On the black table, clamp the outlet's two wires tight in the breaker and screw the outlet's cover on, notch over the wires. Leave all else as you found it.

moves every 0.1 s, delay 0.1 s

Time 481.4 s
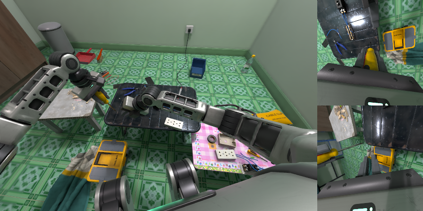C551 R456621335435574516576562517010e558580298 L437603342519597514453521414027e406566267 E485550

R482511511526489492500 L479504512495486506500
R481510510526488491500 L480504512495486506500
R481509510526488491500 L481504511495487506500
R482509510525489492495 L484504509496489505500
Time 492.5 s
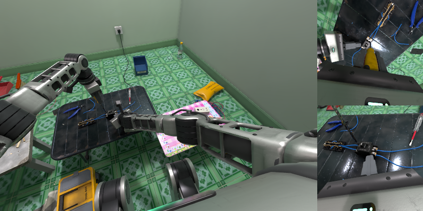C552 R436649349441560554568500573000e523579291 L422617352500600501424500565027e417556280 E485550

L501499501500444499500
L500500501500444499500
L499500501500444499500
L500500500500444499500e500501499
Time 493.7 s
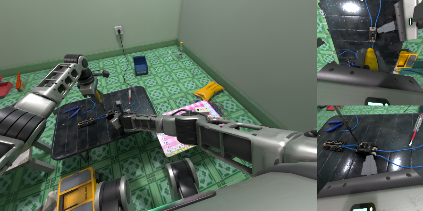C552 R436649349442560554568500573000e523579291 L421618353500600502528502404027e421561279 E485550

L500501500500484500500
L500500500500495500500
hold
hold
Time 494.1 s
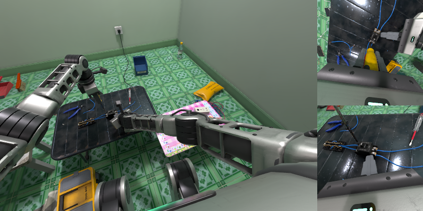C552 R436649349442560554568500573000e523579291 L421618353499600502555502417027e422561279 E485550

hold
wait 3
L500503499500501500500
L500506498500502500500e497501498
L500507499e497500499
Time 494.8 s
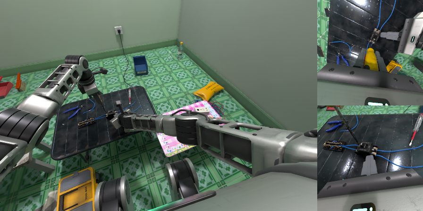C552 R436649349442560554568500573000e523579291 L421619352499600502554502416027e422562279 E485550

L500505500
L500503500
L501502500
hold
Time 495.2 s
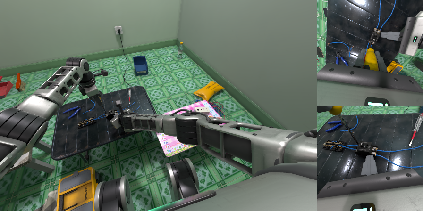C552 R436649349442560554568500573000e523579291 L421621352499600502553502416027e421562279 E485550

L500501500
L500501500
L500501499
hold
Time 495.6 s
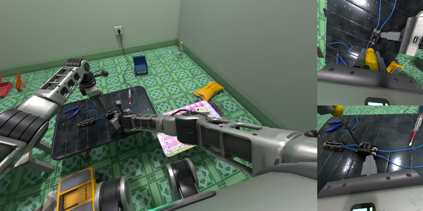C552 R436649349442560554568500573000e523579291 L422622352499600502553502415027e421562279 E485550

hold
hold
L500502500500514500500
L501504499500530501500
L501504499500542501500
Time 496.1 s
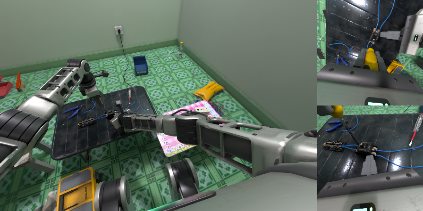C552 R436649349442560554568500573000e523579291 L422622352499600502546502411027e421562279 E485550

L501504499500550501500
L501504499499554500500
L501504499499556500500
L501504498499556501500
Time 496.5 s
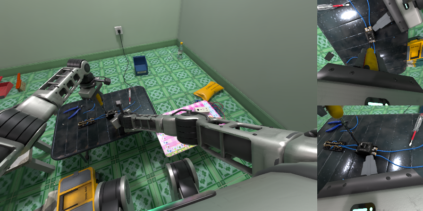C552 R436649349441560554568500573000e523579291 L422622352499600503476502403027e420561279 E485550

L502504498499555501500
L501504498499555500500
L501504498498556500500
L501504498498556501500e498495501
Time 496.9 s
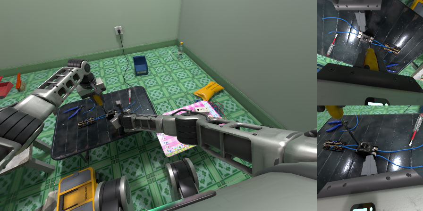C552 R436649349441560554568500573000e523579291 L422622352499600503412501453027e419561279 E485550

L501505497499555501500e496496500
L501505497499555500500
L501505497498555501500
L500505497498555501500
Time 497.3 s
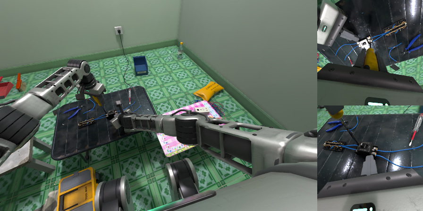C552 R436649349442560554568500573000e523579291 L422622352499600503406498535027e417559279 E485550

L500505497498556501500
L500505497498556501500
L500505497498555501500
L499505497498555501500
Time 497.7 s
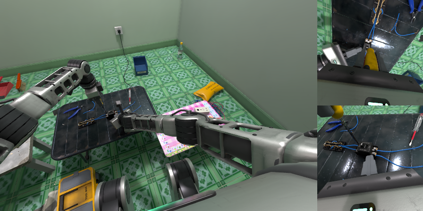C552 R436649349441560554568500573000e523579291 L422623352499600503464497593027e417558279 E485550

L499505497498553501500
L499505497499543501500
L499505497499530501500
L499504498499515501500
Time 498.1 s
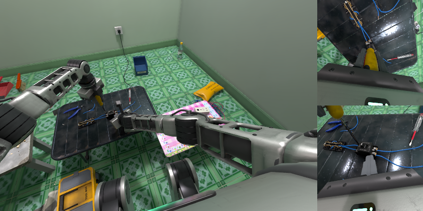C552 R436649349441560554568500573000e523579291 L422623352500600503538497592027e416558279 E485550

hold
hold
L499502499499496500500
L499500499499492500500
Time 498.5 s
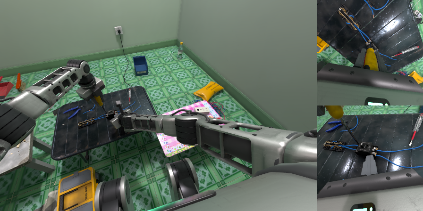C552 R436649349441560554568500573000e523579291 L422623352500600503550497587027e416557279 E485550

L499496500499493501500e499495502
L500492500499496501500
L500489500500488500500
L500490500500475499500
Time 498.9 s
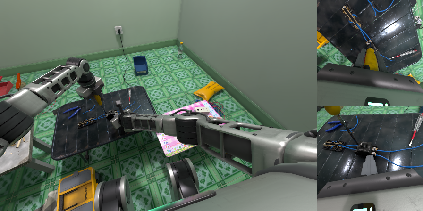C552 R436649349442560554568500573000e523579291 L422621351499600502542499591027e416556279 E485550

L500494500500461499500
L502498501500450499500
L501500500500445499500
L500500500500444499500
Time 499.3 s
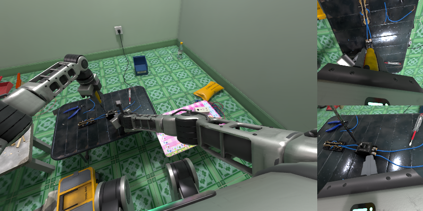C552 R436649349442560554568500573000e523579291 L422618352499600502487498599027e416556279 E485550

L500500501501444499500
L501500501501444499500e500500501
L501500501500444499500
L500499501500444499500
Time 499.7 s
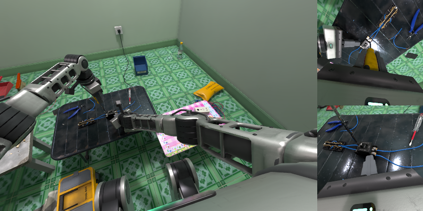C552 R436649349442560554568500573000e523579291 L422618352500600502416499555027e416557279 E485550

L501500500500444499500
L500500501500444499500
L499500501500444499500
L499500500500444499500
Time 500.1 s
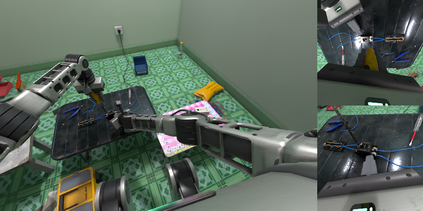C552 R436649349442560554568500573000e523579291 L422618352500600502404500473027e418558279 E485550

L500500500500444499500
L500499501501444499500
L499500500500444499500
L499500500500444499500e501501500
